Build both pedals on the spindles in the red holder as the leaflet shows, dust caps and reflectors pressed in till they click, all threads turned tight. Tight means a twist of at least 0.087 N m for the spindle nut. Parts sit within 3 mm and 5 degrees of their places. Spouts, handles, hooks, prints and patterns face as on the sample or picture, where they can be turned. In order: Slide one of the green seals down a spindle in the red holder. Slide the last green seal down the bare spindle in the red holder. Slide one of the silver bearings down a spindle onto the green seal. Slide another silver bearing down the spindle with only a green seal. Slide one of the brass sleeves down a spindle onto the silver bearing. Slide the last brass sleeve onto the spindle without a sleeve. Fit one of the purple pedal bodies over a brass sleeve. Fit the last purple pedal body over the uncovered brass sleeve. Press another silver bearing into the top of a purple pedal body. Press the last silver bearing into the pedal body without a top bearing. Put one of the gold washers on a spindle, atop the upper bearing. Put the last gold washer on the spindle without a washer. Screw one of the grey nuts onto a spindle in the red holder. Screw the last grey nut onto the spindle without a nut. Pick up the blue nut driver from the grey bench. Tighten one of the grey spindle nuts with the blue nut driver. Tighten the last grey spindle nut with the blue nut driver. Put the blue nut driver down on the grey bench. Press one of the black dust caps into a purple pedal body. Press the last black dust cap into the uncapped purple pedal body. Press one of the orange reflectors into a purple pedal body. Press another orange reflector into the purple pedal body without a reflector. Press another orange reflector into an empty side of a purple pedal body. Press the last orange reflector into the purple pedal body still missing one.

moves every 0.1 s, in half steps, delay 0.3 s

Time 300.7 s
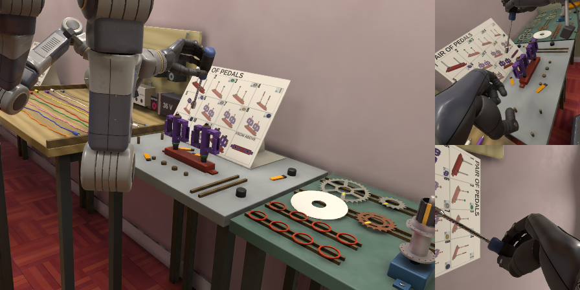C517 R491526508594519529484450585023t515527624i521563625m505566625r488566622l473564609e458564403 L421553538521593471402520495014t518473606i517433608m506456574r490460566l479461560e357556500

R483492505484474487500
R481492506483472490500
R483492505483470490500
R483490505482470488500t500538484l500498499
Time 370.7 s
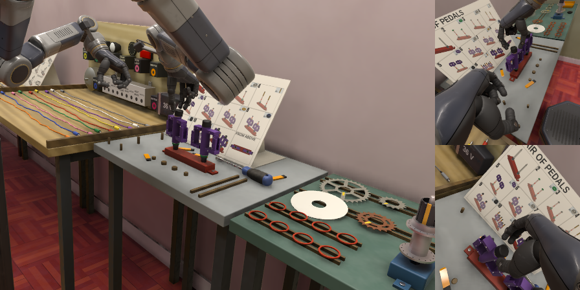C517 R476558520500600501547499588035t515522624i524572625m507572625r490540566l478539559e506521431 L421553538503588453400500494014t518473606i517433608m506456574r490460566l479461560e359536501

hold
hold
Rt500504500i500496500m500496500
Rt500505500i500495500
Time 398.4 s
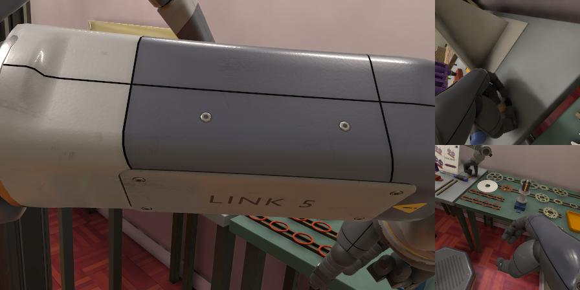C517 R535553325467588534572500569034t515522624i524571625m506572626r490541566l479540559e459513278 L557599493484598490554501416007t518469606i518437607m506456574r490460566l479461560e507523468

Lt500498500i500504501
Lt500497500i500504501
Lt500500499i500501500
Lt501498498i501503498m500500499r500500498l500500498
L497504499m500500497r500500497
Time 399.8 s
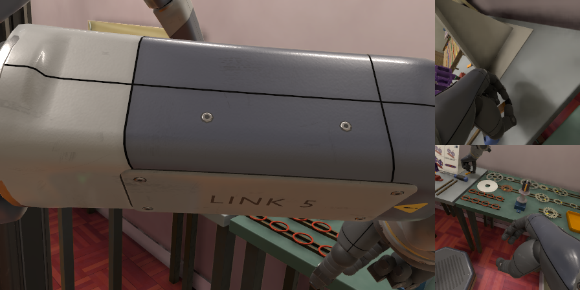C517 R536553325467588534572500569034t515522624i524571625m506572626r490541566l479540559e459513278 L554588493486598490548498412003t517466606i518441608m506456567r490459560l479460555e495529473

L487474499499506498500t501491496i502508496m500499498r500499498l500499498
L489474500499506498500t501490495i502509495
L487474501499506498500t501493497i501506497
L493472499498506496500t501496498i500504498r499499499l500499499e495514478
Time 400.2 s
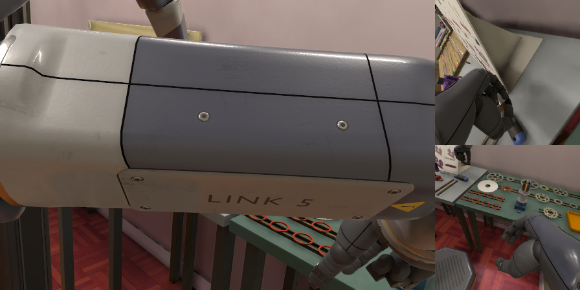C517 R536553325467588534572500569034t515522624i524571625m506572626r490541566l479540559e459513278 L549576493488599489540495408003t518466606i518442608m506456564r490458558l479460552e487532475

L491472499497506497500e500528435
L483464501497508499500e499532412
L474452500499512498500t500494497i501506497e498526416
L470444501500512496500t500493497e499518429
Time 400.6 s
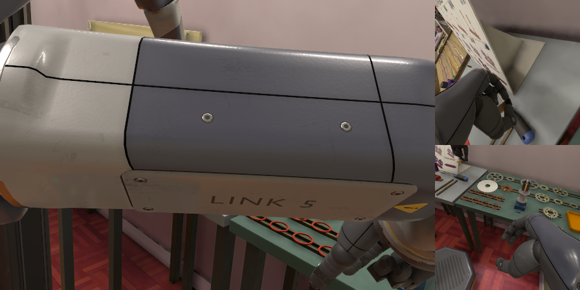C517 R536553326467588534572500569034t515522624i524571625m506572626r490541566l479540559e459513278 L548570492490599488535492407003t518466607i518442608m506455563r490458556l478458551e486535469

L467434503498514494500t500492496i501508496e505510433
L463422504498518494500t501491495i502509495e514502434
L456426509498520494500t501490495e512500450
L449436519495520493500e506500474
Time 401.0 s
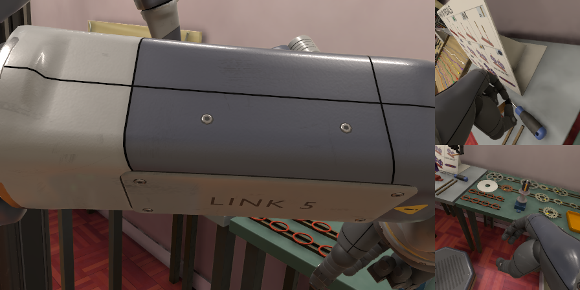C517 R536553325467588534572500569034t515522624i524571625m506572626r490541566l479540559e459513278 L543559492492599488527490404003t518466607i518442608m506455563r490457556l478458551e485539453

L448454536495520493500e502500488
L448472554497520493500e496502502
L453488569497522493500
L462496582495522493500
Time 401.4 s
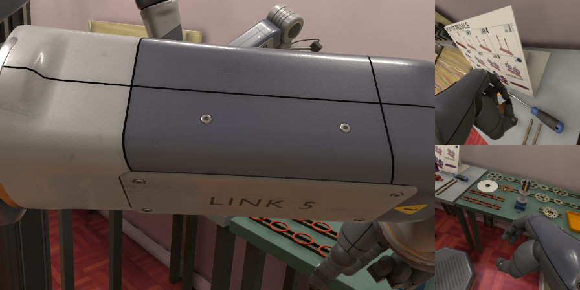C517 R536553325467588534572500569034t515522624i524571625m506572626r490541566l479540559e459513278 L533544495495599486511487402003t518466607i519442608m506455563r490457556l478458551e487539445

L477500585497518493500
L489500578498516494500
L495500561498514496500
L495500541498510496500
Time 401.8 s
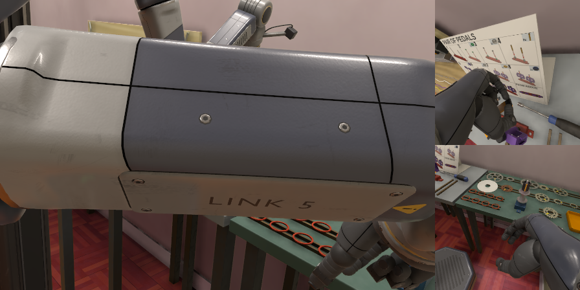C517 R536553325467588534572500569034t515522624i524571625m506572626r490541566l479540559e459514278 L524542511498599483495483402003t518466607i519442608m506455563r490457556l478458551e488539450

L496500521t502492496i501508495
L497500508t501495498i500505497m500500499
L498498501502500499500t501496498i500504497
Li500504498m500500501
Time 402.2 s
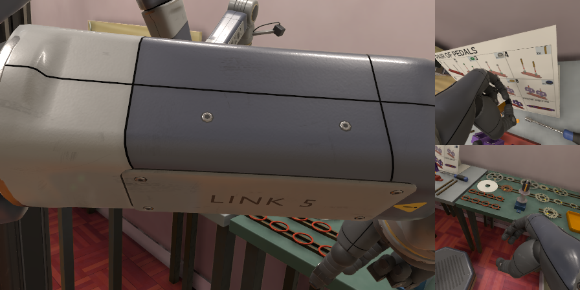C517 R536553326467588534572500569034t515522624i524571625m506572626r490541566l479540559e459514278 L523542522500598482485482403003t518466607i519442608m506455563r490457556l478458551e491537455

Lm500500501r500500501l501500501
L498500501
L500500500
hold
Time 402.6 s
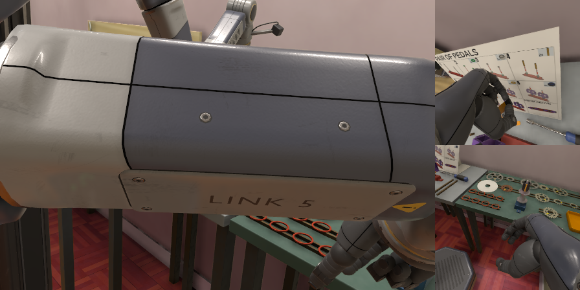C517 R536553325467588534572500569034t515522624i524571625m506572626r490541566l479540559e459513278 L523542523500598482485482403003t518467607i518442607m506455563r490457556l478458551e491537455

L503500497 B500501502
L506500493 B499501503
L508500493500502500500 B499502504
L509500490 B499502505
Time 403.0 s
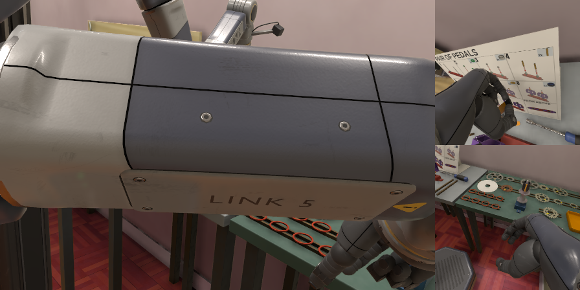C517 R536553326467588534572500569034t515522624i524571625m506572626r490541566l479540559e459513278 L524542523500598482485483403003t518467607i518442607m506455563r490457557l478458552e491537455

L510500487500504500500 B499503507
L515500485 B499503508
L517498484499504498500 B499504509
L521500483499504498500 B498504510
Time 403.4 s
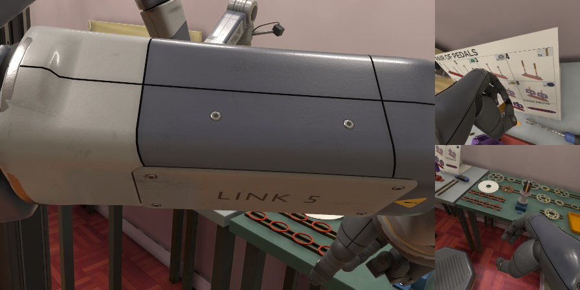C517 R536553328467588534571500570034t515522624i524571625m506572626r490541566l479540559e461513280 L524542523500598482486483403003t518467607i518442607m506455563r490457557l478458552e489537456

L522500480500504500500 B498504511
L523500478498504501500 B498505512
L526500474498506501500 B498506513
L530500473500506500500 B498506514
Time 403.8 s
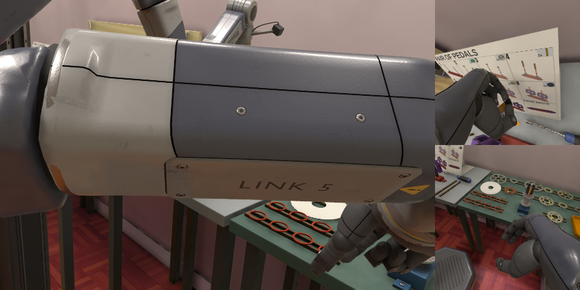C517 R537553332466588533569500572034t515522624i524571625m506572626r490541566l479540559e463514282 L524542523500598482485483403003t518467607i518442607m506455563r490457557l478458552e487537457

L530500473500506500500 B498506515
L533498469499506498500 B497506516
L534498467499506498500 B497507517
L536498466500508500500 B497507518
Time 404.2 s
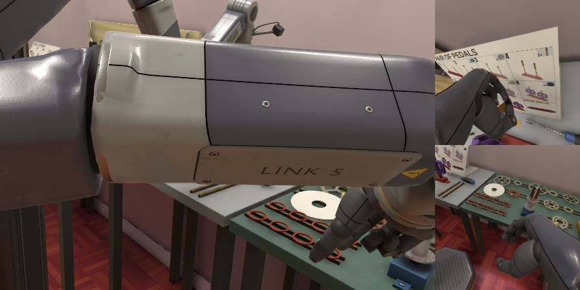C517 R538553338465588531566500575034t515522624i524571625m506572626r490541566l479540559e467513285 L524542523500598482485482403003t518467607i518442607m506455563r490457557l478458552e484537460

L538500465500508500500 B497507518
L539500464500508500500 B497508519
L541500462500508500500 B497508520
L542500461499508498500 B496508521
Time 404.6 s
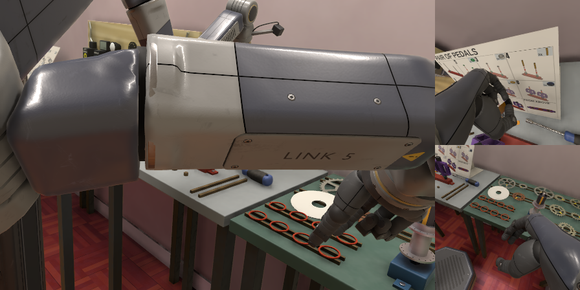C517 R539553346463588529562500579034t515522624i524571625m506572626r490541566l479540559e471513290 L524542522500598482485482403003t518467607i518442607m506455563r490457557l478458552e479537463

L544498460499508498500 B496508522
L545498458500508500500 B496509522
L546500455500510500500 B497509522
L546500455499510498500 B496509523
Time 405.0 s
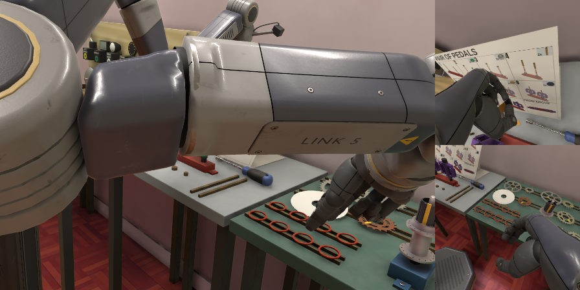C517 R540553356461588527557500582034t515522624i524571625m506572626r490541566l479540559e475513295 L524542523500598482486482403003t518467607i518442607m506455563r490457557l478458552e475536466

L549500456499510498500 B496510523
L549498456500510500500 B496510524
L548498454500508500500 B496510524
L548500454499508498500 B496509524
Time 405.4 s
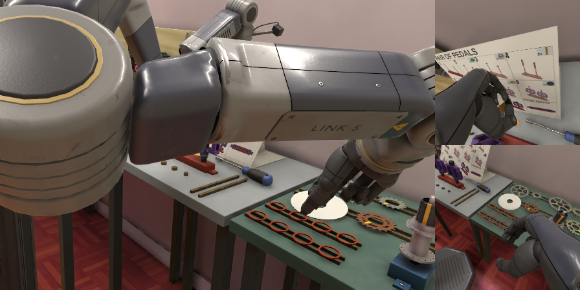C517 R541553367459588524551500586034t515522624i524571625m506572626r490541566l479540559e480513302 L523542522500598482485482403003t518467607i518442607m506455563r490457557l478458552e470535469

L550498454499510498500 B496510524
L551498451500510500500 B496510525
L551500451500510500500 B496510525
L550500454500510500500 B496510525
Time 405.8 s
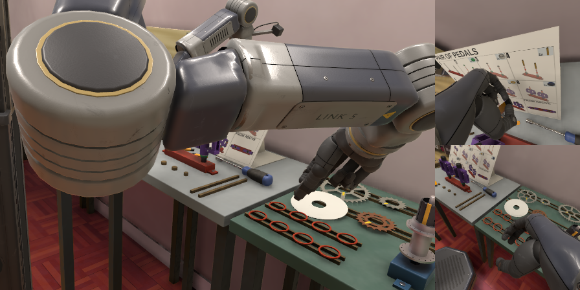C517 R540553378458588521545500590034t515522624i524571625m506572626r490541566l479540559e484513309 L523542523500598482486482403003t518467607i518442607m506455563r490457557l478458552e466534473

L550498454499510498500 B496510525
L550498454499510498500 B496510524
L550500454500510500500 B496510524
L550498454500510500500 B496510524
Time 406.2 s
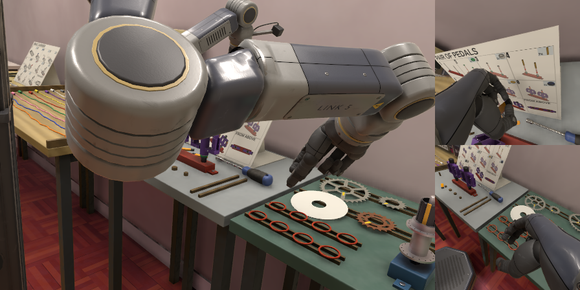C517 R538553390456588518537500593034t515522624i524571625m506572626r490541566l479540559e488513317 L523542523500598483486483403003t518467607i518442607m506455563r490457557l478458552e462531476

L548498454499510498500 B496509524
L548498454499510498500t499495497 B496509524
L546500455500508500500 B496509524
L547498457500508500500 B496509523
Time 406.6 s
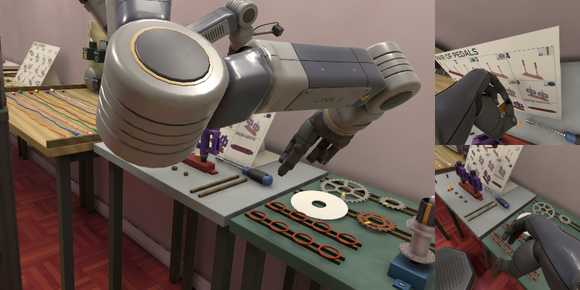C517 R536553401455588515530500595034t515522624i524571625m506572626r490541566l479540559e491513324 L523542523500598482486483403003t518467607i518442607m506455563r490457557l478458552e458528479

L545498458499508498500 B496509522
L544498458499510498500 B496509522
L542498459500510500500 B496509521
L541500462500508500500 B497508521
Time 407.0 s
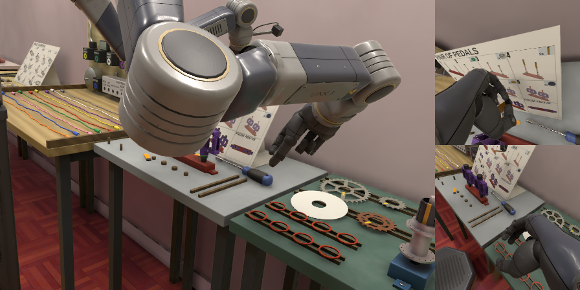C517 R533553412454588511524500597034t515522624i524571625m506572626r490541566l479540559e494513332 L523542523500598482486483402003t517467606i518442608m506455563r490457557l478458552e455525481

L541500462499508498500 B497508520
L541500462499508498500 B497508519
L538498465500506500500 B497508518
L534498467500506500500 B497507518
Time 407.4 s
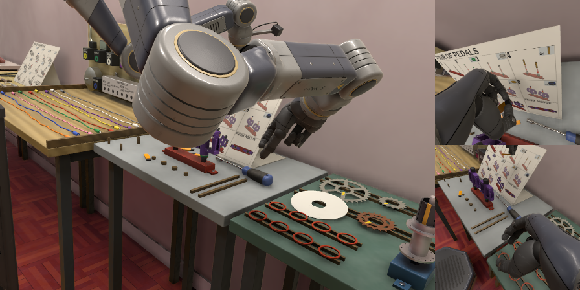C517 R530553421454588508517500599034t515522624i524571625m506572626r490541566l479540559e496513339 L523542523500598482486482403003t517466606i518442608m506455563r490457557l478458552e451521483

L532498467499506498500 B497507517
L531498470499506498500 B497506516
L529498471500506500500 B498506515
L528498473500506500500 B498506514
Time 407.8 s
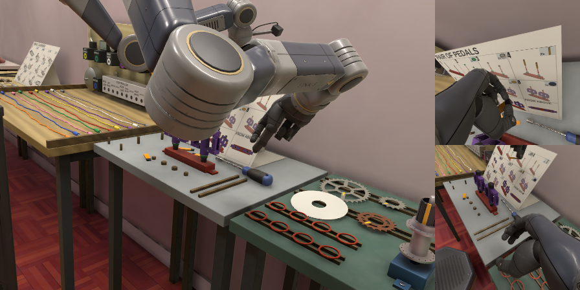C517 R526553429453588506512500599034t515522624i524571625m506572626r490541566l479540559e497513345 L523542523500598482487482403003t517466606i518442608m506455563r490457557l478458552e449517484

L527498476500506500500 B498505513
L521498478500506500500 B498504512
L520498479 B498504511
L518498480501504497500 B498504510
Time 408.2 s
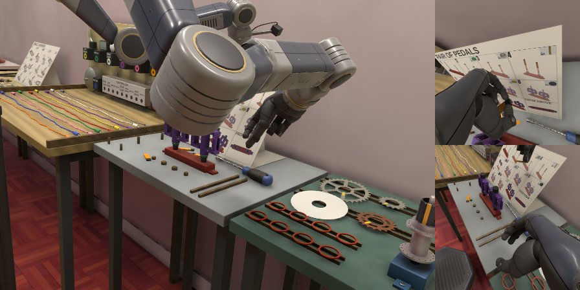C517 R523553435453588504507500600034t515522624i524571625m506572626r490541566l479540559e498513350 L523542523500598482486482403003t517466606i518442608m506455563r490457557l478458552e447513485

L515498483 B499504509
L512498487500502500500 B499503507
L513498488500502500500 B499503506
L509500490500502500500 B499502505
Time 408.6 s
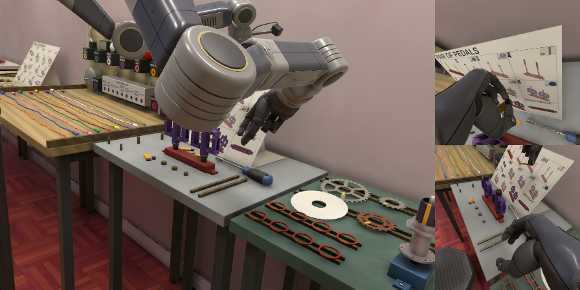C517 R521553440453588502504500600034t515522624i524571625m506572626r490541566l479540559e498514353 L522542523500598482486483402003t517466606i518442608m506455563r490457557l478458552e445510486

L505498491500502500500t501496498 B499502505
L504496494
L500498496 B500501502
hold
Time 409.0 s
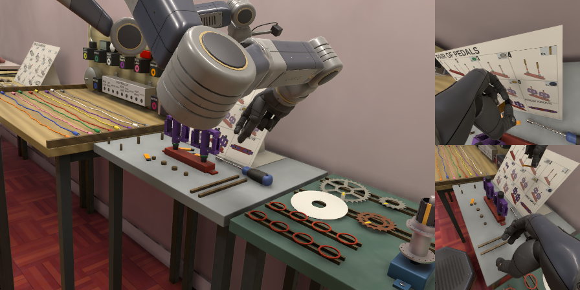C517 R519553442453588501502500600034t515522624i524571625m506572626r490541566l479540559e498513355 L522542523500598482487482402003t517466606i518442608m506455563r490457557l478458552e445508486

hold
hold
hold
R496498500
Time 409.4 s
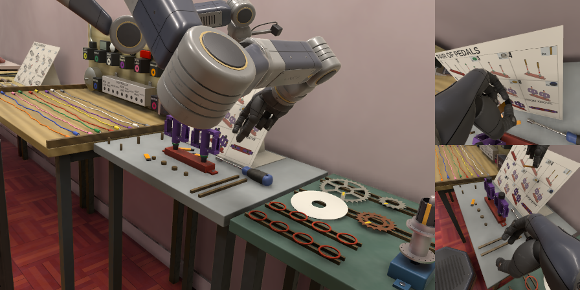C517 R519553443453588501501500600034t515522624i524571625m506572626r490541566l479540559e498514355 L522542523500598482487482402003t518467606i518442608m506455563r490457557l478458552e445508486

R492498506501504497500 L491498499498502496500
R485500515502508495500 L483498501496502491500
R472500527503514490500 L471500503494504485500
R461500537503520486500 L461500505492506480500
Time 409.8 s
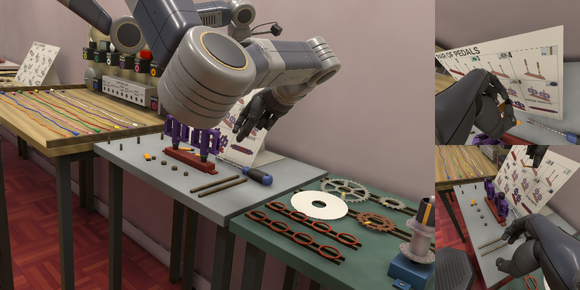C517 R519553443453588502503499600034t515522624i524571625m506572626r490541566l479540559e498514355 L522542523501598482486482403003t518467606i518442608m506455563r490457557l478458552e444509486

R451498548503526481500 L452500504489508472500
R445498555504528479500e472508490 L447500507487510469500t500495498i501505497
R444500558504530479500e493492488 L445500507487510469500t500494498i501506497r500500499
R443502556504530479500e499498498 L447500507489510468500t500493497i501507496l500500499
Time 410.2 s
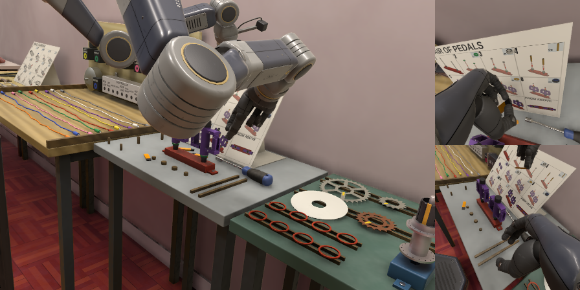C517 R512554452463592509517497599034t515522624i524571625m506572626r490541566l479540559e490518354 L515542524515596476479479405003t518467606i518442608m506455563r490457557l478458552e435521485

R445500555506530478500e493520514 L448502506489510468500t501492497m500500499
R448498554507528480500e481540532 L450502505488510470500t501495497i501505497
R454498551506526483500e479548543 L448502506488510470500t501495498
R460500545504524483500e485544547 L447502507487510469500t500496498i501504498
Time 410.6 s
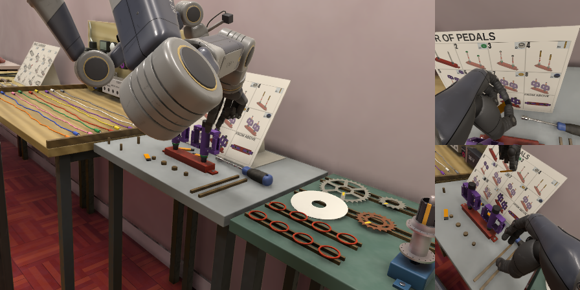C517 R500554465481596519537489592034t515522624i524571625m506572626r490541566l479540559e489519354 L505542525535587465466477409003t517467607i518442607m506455563r490457556l478458551e420533483

R468500533503518486500e493534540 L446502505487510469500
R480498521503512490500e495522530 L448502504487510469500t500495498m500500501
R491498510502508495500e498512516 L450508505486512467500
Re500504506 L452512504486512467500l500501501
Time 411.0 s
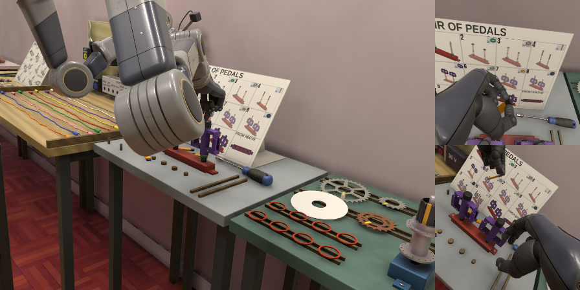C517 R492554475496597524550481584034t515522624i524571625m506572626r490541566l479540559e485528363 L494542526551573455454478414003t518467607i519442607m506455563r490457556l478458551e407540480

L452518504486510467500
L454522504486510467500
R497500499 L456526503487510469500l501500500
L458530504487510469500
